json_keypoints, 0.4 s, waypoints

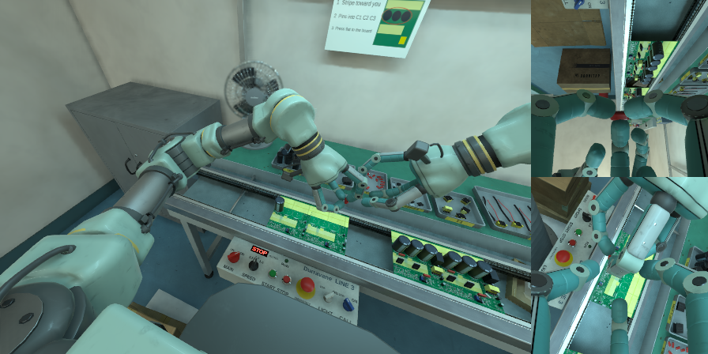R 456 -27 378, 0 66 -75, 100 0 0, 45, tips 0 -31 147, 26 15 146, -26 15 146. L 448 7 333, 0 -66 -75, 87 38 -33, 11, tips 0 14 132, 12 -6 132, -12 -6 132. Base. Head 22 42. Camera 103 74 680, 69 26 -68, 38 -93 3
{"right": {"points": [456.2, -106.3, 468.0, 423.7, -27.3, 377.8, 488.3, -27.0, 377.9], "thumb": [0.0, -30.6, 146.7], "index": [26.1, 15.0, 146.3], "middle": [-26.1, 15.1, 146.3]}, "left": {"points": [447.6, 85.9, 423.4, 461.6, 12.8, 328.0, 434.7, 1.0, 338.2], "thumb": [0.0, 13.6, 131.6], "index": [11.7, -6.4, 131.7], "middle": [-12.2, -6.2, 132.1]}, "base": [0.0, 0.0, 0.000], "head": [0.385, 0.734]}

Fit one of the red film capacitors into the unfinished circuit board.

{"right": {"points": [464.1, -103.9, 452.2, 431.6, -25.0, 361.8, 496.1, -25.2, 361.4], "thumb": [0.0, -30.1, 146.6], "index": [25.6, 14.7, 146.2], "middle": [-25.7, 14.7, 146.1]}, "left": {"points": [455.6, 87.8, 407.3, 465.0, 12.5, 313.8, 447.8, 4.8, 320.4], "thumb": [0.0, 10.6, 129.6], "index": [8.7, -6.3, 130.7], "middle": [-9.4, -4.4, 130.7]}, "base": [-0.2, 0.0, 0.000], "head": [0.384, 0.734]}
